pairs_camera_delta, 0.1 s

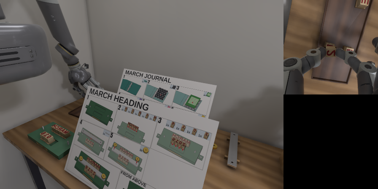R -323 0 902, 11 78 61, 95 9 -29, 17, tips 0 -21 176, 30 94 176, 0 19 178, -30 96 176. Base. Camera 1265, 2 -91 -42

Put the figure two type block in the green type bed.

position x=-1 y=+10 z=-22 rotation rx=+0.4 ry=-16.1 rz=-7.3 grip=-15 thumb thumb_x=+0 thumb_y=+9 thumb_z=-3 index index_x=+0 index_y=+0 index_z=+0 middle middle_x=+0 middle_y=-14 middle_z=-5 ring ring_x=+0 ring_y=-2 ring_z=+1 | base forward=+0 left=+0 turn_left=+0.0
